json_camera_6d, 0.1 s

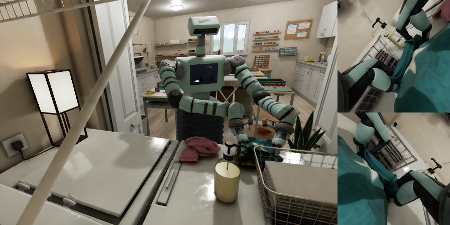R 310 179 693, 1 99 12, -11 13 -99, 3, tips 12 27 105, 19 42 105, 5 43 106. L 420 188 652, -7 99 14, 61 -7 79, 0, tips 13 -29 105, 18 -41 105, 6 -41 105. Base. Camera 470, -6 -93 -35
{"right": {"position": [0.310, 0.179, 0.693], "rotation": [0.994, -0.001, -0.108, -0.107, 0.126, -0.986], "gripper": 0.003, "thumb": [0.012, 0.027, 0.105], "index": [0.019, 0.042, 0.105], "middle": [0.005, 0.043, 0.106]}, "left": {"position": [0.420, 0.188, 0.652], "rotation": [-0.786, -0.143, 0.601, 0.614, -0.069, 0.786], "gripper": 0.000, "thumb": [0.013, -0.029, 0.105], "index": [0.018, -0.041, 0.105], "middle": [0.006, -0.041, 0.105]}, "base": [0.000, 0.000, 0.000]}

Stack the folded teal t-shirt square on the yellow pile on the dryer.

{"right": {"position": [0.309, 0.182, 0.690], "rotation": [0.995, 0.012, -0.104, -0.105, 0.105, -0.989], "gripper": 0.028, "thumb": [0.012, 0.016, 0.105], "index": [0.019, 0.061, 0.106], "middle": [0.004, 0.061, 0.106]}, "left": {"position": [0.419, 0.191, 0.649], "rotation": [-0.787, -0.143, 0.601, 0.611, -0.045, 0.790], "gripper": 0.029, "thumb": [0.013, -0.015, 0.105], "index": [0.018, -0.061, 0.106], "middle": [0.004, -0.062, 0.105]}, "base": [0.000, 0.000, 0.000]}
